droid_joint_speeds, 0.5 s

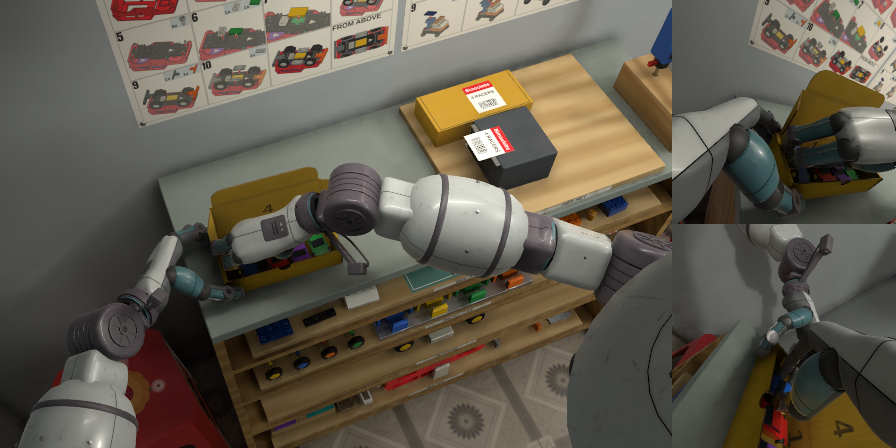R joints 76 16 -65 94 57 -47 -35, 706 233 832, 39 23 -89, -5 97 23, 20, tips 21 37 153, 30 79 155, 6 76 154. L joints 34 51 -17 101 90 -35 22, 703 272 828, 8 -82 -57, -100 -7 -4, 89, tips 22 -3 153, 29 -113 154, 6 -113 154. Torso joints 444. Base. Camera 62 267 1863, 53 -16 -83, -28 -96 0

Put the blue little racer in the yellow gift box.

[0.00, 0.00, 0.00, 0.01, -0.01, 0.00, 0.01, 0.96, -0.003, -0.015, 0.004, 0.001, 0.009, 0.002, 0.000, 0.004, 0.002, 0.00, 0.00, 0.00, 0.00, 0.00, 0.00, 0.00, 0.37, -0.001, -0.009, 0.001, 0.000, 0.006, 0.002, 0.000, 0.002, 0.000, 0.000, 0.000, 0.000, 0.000]
